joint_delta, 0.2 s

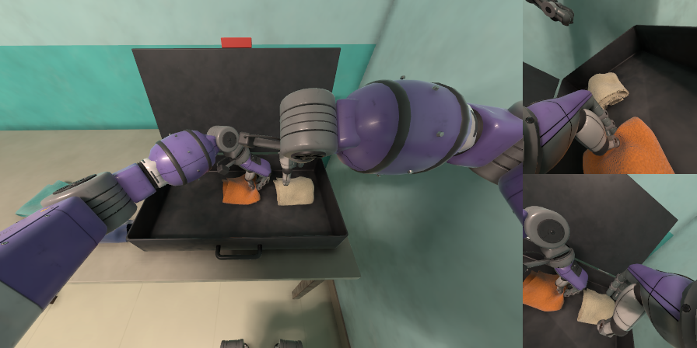R joints 109 34 -85 128 51 -104 102, 450 -66 201, 0 1 -100, 97 -24 0, 48, tips 15 15 124, 21 78 125, 4 78 125, -13 79 122. L joints 83 23 -69 73 83 -63 -47, 533 13 29, 0 7 -100, -7 100 7, 2, tips 16 -30 124, 21 -47 125, 8 -47 126, -12 -47 122. Torso joints 440. Base. Head 0 49. Camera 161 0 520, 66 0 -75, 0 -100 0

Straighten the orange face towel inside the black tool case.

R500500500500500500500501t500500500i500500500m500500500r500500500 L501506503511502496506498t503471489i498515492m497508495r500500500
